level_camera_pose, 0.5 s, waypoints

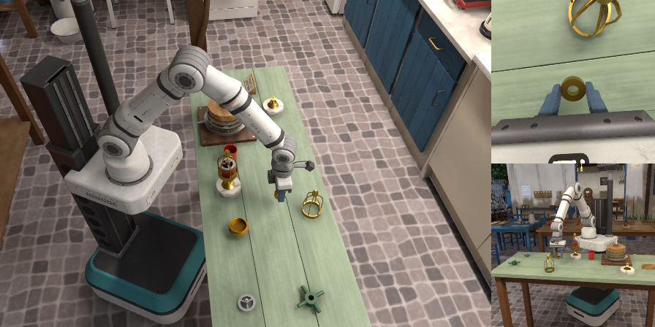R 127 1168 843, 1 100 0, 11 0 -99, 39. Base. Camera 1239, 1 77 64, 100 -1 0
R532792461501600500511500401039 B500500500

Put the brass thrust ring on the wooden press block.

R514760497501600501499501400000
